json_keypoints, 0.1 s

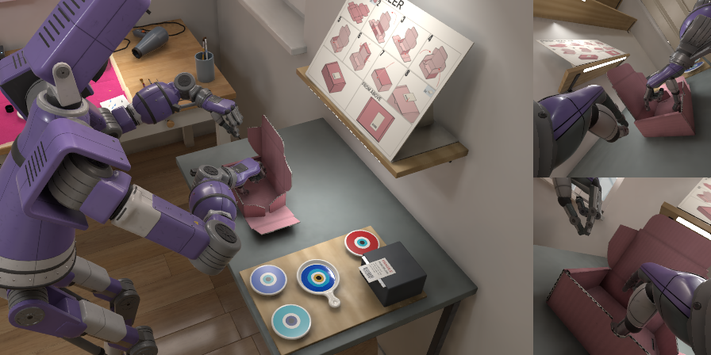R 532 36 835, 45 14 -88, 85 25 47, 43, tips 14 7 123, 15 87 125, 6 44 74, -10 40 66. L 542 195 905, 30 -49 -82, -43 70 -57, 0, tips 14 -41 124, 18 -52 125, 6 -44 68, -10 -41 60. Base. Camera 45 -1029 1891, 33 67 -66, 90 -45 0
{"right": {"points": [478.0, 19.7, 940.8, 504.8, 28.4, 819.9, 558.5, 44.1, 849.5], "thumb": [14.2, 6.9, 122.7], "index": [15.0, 87.0, 125.5], "middle": [6.4, 43.5, 73.8], "ring": [-9.9, 40.2, 66.0]}, "left": {"points": [506.4, 253.8, 1003.5, 538.1, 202.1, 899.5, 546.8, 188.2, 910.9], "thumb": [13.9, -40.8, 123.6], "index": [18.3, -51.6, 125.2], "middle": [6.4, -43.7, 68.4], "ring": [-10.0, -41.3, 60.2]}, "base": [0.0, 0.0, 0.000]}

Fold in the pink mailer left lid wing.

{"right": {"points": [483.6, 10.4, 978.9, 508.1, 17.4, 859.7, 546.4, 26.8, 875.8], "thumb": [15.9, 24.8, 123.1], "index": [16.5, 66.7, 124.0], "middle": [6.4, 43.5, 70.8], "ring": [-9.9, 40.2, 63.0]}, "left": {"points": [506.7, 254.0, 1003.6, 538.4, 202.3, 899.6, 547.1, 188.4, 911.1], "thumb": [14.8, -44.7, 122.4], "index": [18.0, -48.7, 124.2], "middle": [6.3, -43.7, 68.3], "ring": [-10.0, -41.4, 60.1]}, "base": [0.0, -0.1, 0.000]}
